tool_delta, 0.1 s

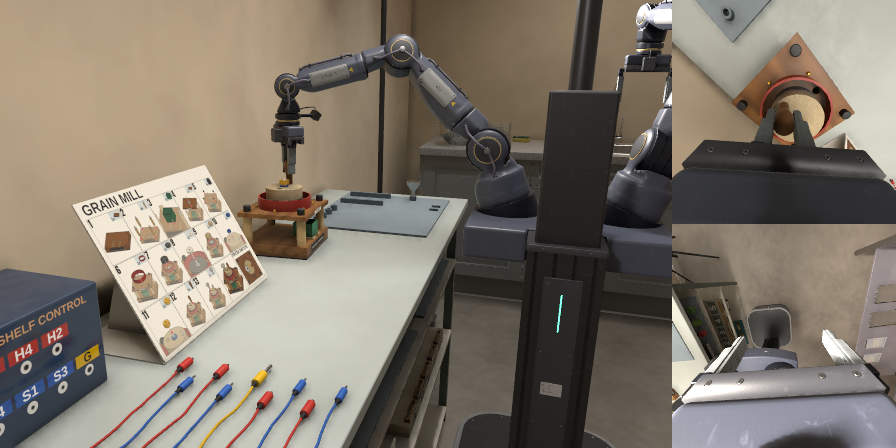R 889 75 1649, 0 100 0, 94 0 -35, 110. L -130 262 1527, 0 100 0, 46 0 -89, 24. Base. Camera 474, 0 27 96, 100 0 0

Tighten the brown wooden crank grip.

L500500500500500487515 B500500500
